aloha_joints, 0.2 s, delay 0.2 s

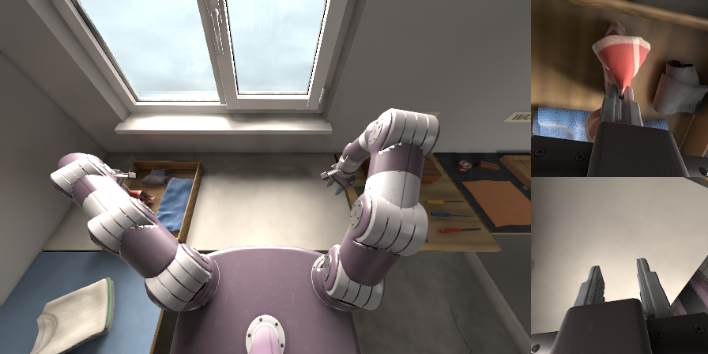R joints 18 26 26 98 0 30 43, 426 -304 975, 0 0 -100, -87 -50 0, 40. L joints 51 62 9 56 1 43 37, 426 642 946, 12 14 -98, 99 -2 12, 3. Torso joints 782. Base. Head 0 55. Camera 15 2 1648, 57 0 -82, 0 -100 0
[0.897, 1.080, 0.151, 0.978, 0.013, 0.746, 0.652, 0.04, 0.308, 0.462, 0.453, 1.710, -0.001, 0.516, 0.745, 0.43, 0.782, 0.000, 0.000, 0.000, 0.000, 0.958]

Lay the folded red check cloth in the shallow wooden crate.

[0.973, 1.176, 0.177, 0.954, 0.011, 0.755, 0.584, 0.00, 0.308, 0.463, 0.453, 1.709, -0.002, 0.517, 0.745, 0.43, 0.782, 0.000, 0.000, 0.000, 0.000, 0.958]
